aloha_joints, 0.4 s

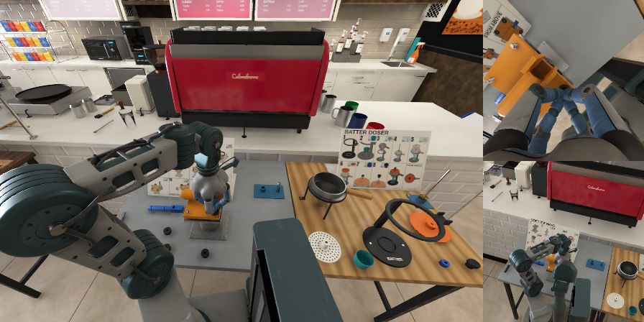R joints 61 75 -18 122 0 76 146, -32 -313 217, 0 0 -100, 20 98 0, 1, tips 0 -10 156, 10 0 156, 0 10 156, -10 0 156. Torso joints 560. Base. Head -98 39. Camera -71 78 723, -10 -77 -64, -99 13 0
[1.063, 1.310, -0.310, 2.123, -0.005, 1.330, 2.548, 0.01, 0.000, -0.010, 0.156, 0.010, 0.000, 0.156, 0.000, 0.010, 0.156, -0.010, 0.000, 0.156, 0.560, 0.000, 0.000, 0.000, -1.704, 0.689]

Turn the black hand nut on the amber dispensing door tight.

[1.155, 1.212, -0.363, 2.160, -0.021, 1.346, 1.808, 0.00, 0.000, 0.001, 0.150, -0.007, 0.000, 0.146, 0.000, -0.007, 0.146, 0.007, 0.000, 0.146, 0.561, 0.000, 0.000, 0.000, -1.703, 0.689]
